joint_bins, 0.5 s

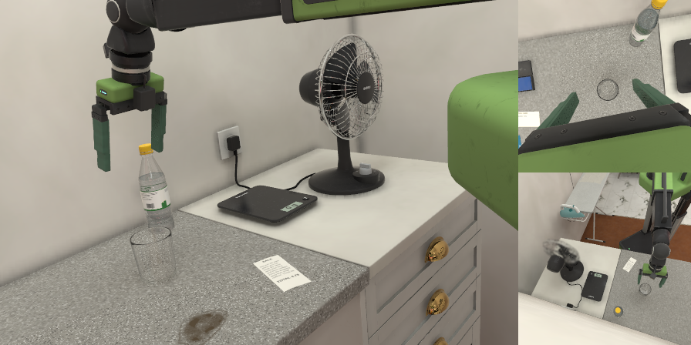R joints -51 206 0 -73 0, 560 620 257, 19 23 -95, 77 -63 0, 110. Torso joints 901. Camera -302 375 462, 95 2 -30, -2 -99 -12

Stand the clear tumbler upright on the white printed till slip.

128 131 128 125 128 255 88
